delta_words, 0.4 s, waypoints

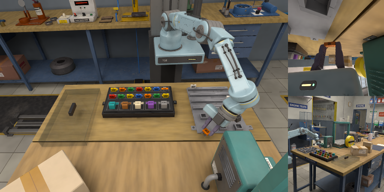R 241 586 434, -47 86 -18, 54 12 -84, 26. Base. Camera 1485, -3 66 75, 100 5 0

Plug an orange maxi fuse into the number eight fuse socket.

R left 69 up 41 away 131 tipnear 1 ccw 14 tipright 10 close 10 B500500500
